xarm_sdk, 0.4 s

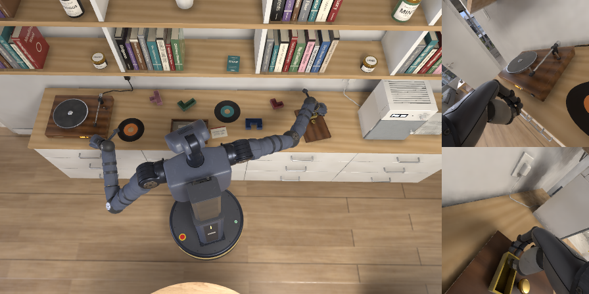R 350 -850 45, 0 0 -100, 3 -100 0, 10, tips 15 34 125, 24 60 126, 6 59 126, -10 40 66, -22 39 59. L 477 493 118, 24 5 -97, -69 -70 -21, 0, tips 15 -45 123, 24 -51 125, 6 -51 124, -10 -43 56, -22 -42 51. Base. Camera -514 47 1829, 41 -12 -91, -28 -96 0
right.set_servo_cartesian([349.6, -850.0, 45.2, 179.8, -0.1, 1.6])
right.set_gripper_position(91)
right.move_thumb(14.8, 34.2, 124.7)
right.move_index(24.3, 59.6, 126.2)
right.move_middle(5.9, 59.3, 125.7)
right.move_ring(-10.2, 40.1, 65.7)
right.move_little(-21.7, 39.4, 59.2)
left.set_servo_cartesian([476.8, 493.3, 117.7, -168.0, -7.8, -46.2])
left.set_gripper_position(0)
left.move_thumb(15.2, -45.2, 122.9)
left.move_index(24.3, -51.0, 124.9)
left.move_middle(5.8, -51.1, 123.8)
left.move_ring(-10.4, -43.2, 55.8)
left.move_little(-22.1, -42.0, 51.0)
base.move(0.0, 0.0, 0.0)

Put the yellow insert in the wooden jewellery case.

right.set_servo_cartesian([349.7, -849.9, 45.3, 179.8, -0.1, 1.6])
right.set_gripper_position(4)
right.move_thumb(14.8, 41.2, 123.9)
right.move_index(23.2, 51.3, 125.1)
right.move_middle(5.9, 54.4, 124.7)
right.move_ring(-10.3, 40.0, 65.7)
right.move_little(-21.4, 39.4, 58.6)
left.move_thumb(17.1, -57.6, 118.0)
left.move_index(21.3, -43.6, 121.9)
left.move_middle(5.4, -46.4, 121.3)
left.move_ring(-10.7, -42.8, 55.4)
left.move_little(-21.7, -42.0, 51.0)
